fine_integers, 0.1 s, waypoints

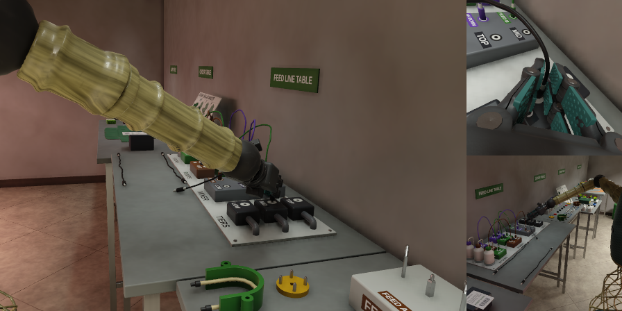R 822 -546 87, 76 44 -47, 50 -86 1, 11. Camera 215 -1279 378, 54 82 -22, 84 -54 4
82188,-54553,8682,-24043,-6521,-14415,1104

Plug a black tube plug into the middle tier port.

82034,-54603,6663,-24067,-6558,-14258,198
